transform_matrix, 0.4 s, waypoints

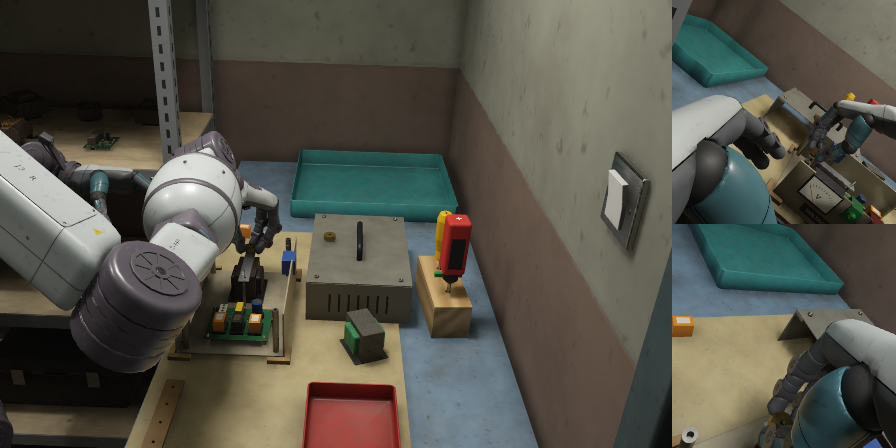R 592 -130 899, -2 7 -100, 99 14 -1, 9, tips 30 41 152, 34 73 154, 8 68 152. L 416 44 936, 7 -92 -39, -100 -7 0, 105, tips 21 5 153, 30 -121 155, 6 -121 154. Base. Camera 77 -1203 1549, 50 74 -45, 84 -54 3
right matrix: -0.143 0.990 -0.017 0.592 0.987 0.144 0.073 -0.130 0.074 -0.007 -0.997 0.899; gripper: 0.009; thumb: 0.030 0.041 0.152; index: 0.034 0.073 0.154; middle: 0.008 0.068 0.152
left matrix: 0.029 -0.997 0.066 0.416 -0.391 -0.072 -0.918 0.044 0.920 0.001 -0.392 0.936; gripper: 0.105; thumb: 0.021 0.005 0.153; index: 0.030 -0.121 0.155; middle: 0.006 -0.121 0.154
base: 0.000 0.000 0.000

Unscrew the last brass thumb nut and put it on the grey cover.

right matrix: -0.386 0.922 -0.035 0.592 0.919 0.387 0.077 -0.128 0.084 -0.003 -0.996 0.901; gripper: 0.000; thumb: 0.019 0.076 0.137; index: 0.031 0.054 0.146; middle: 0.008 0.060 0.148
left matrix: 0.029 -0.997 0.066 0.416 -0.390 -0.072 -0.918 0.044 0.920 0.001 -0.391 0.936
